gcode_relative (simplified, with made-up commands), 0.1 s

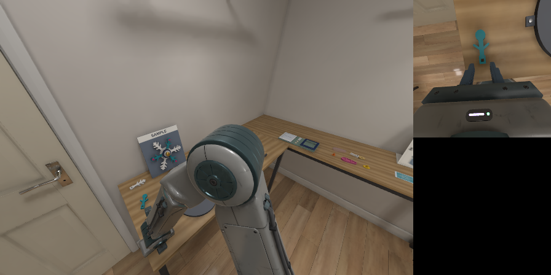R 277 336 852, 25 20 -95, 62 -78 0, 36. Base. Head -1 31. Camera 14 148 1502, 86 -2 -51, -2 -100 0

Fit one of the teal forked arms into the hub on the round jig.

G91 G1 X2.4 Y1.5 Z-3.6
